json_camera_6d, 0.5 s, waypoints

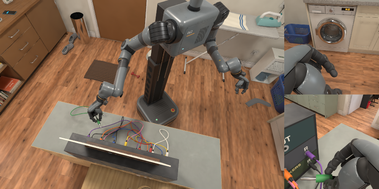R -280 158 956, 14 86 49, -99 16 0, 1, tips 16 34 123, 24 58 124, 6 45 63, -14 43 56. L 686 -20 1072, -5 91 41, -96 6 -26, 12, tips 17 -27 123, 25 -66 125, 6 -44 75, -13 -40 67. Base. Camera 1076, 5 -52 -85
{"right": {"position": [-0.280, 0.158, 0.956], "rotation": [0.073, 0.482, -0.873, -0.988, 0.157, 0.004], "gripper": 0.001, "thumb": [0.016, 0.034, 0.123], "index": [0.024, 0.058, 0.124], "middle": [0.006, 0.045, 0.063], "ring": [-0.014, 0.043, 0.056]}, "left": {"position": [0.686, -0.020, 1.072], "rotation": [0.262, 0.403, -0.877, -0.964, 0.065, -0.259], "gripper": 0.012, "thumb": [0.017, -0.027, 0.123], "index": [0.025, -0.066, 0.125], "middle": [0.006, -0.044, 0.075], "ring": [-0.013, -0.040, 0.067]}, "base": [0.000, 0.000, 0.000]}

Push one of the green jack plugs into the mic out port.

{"right": {"position": [-0.276, 0.161, 0.934], "rotation": [-0.158, 0.456, -0.876, -0.988, -0.072, 0.140], "gripper": 0.000, "thumb": [0.019, 0.047, 0.120], "index": [0.023, 0.046, 0.120], "middle": [0.006, 0.045, 0.063], "ring": [-0.013, 0.042, 0.057]}, "left": {"position": [0.686, -0.020, 1.072], "rotation": [0.262, 0.403, -0.877, -0.964, 0.064, -0.259], "gripper": 0.012, "thumb": [0.017, -0.026, 0.123], "index": [0.025, -0.066, 0.125], "middle": [0.006, -0.044, 0.074], "ring": [-0.013, -0.040, 0.067]}, "base": [0.000, 0.000, 0.000]}
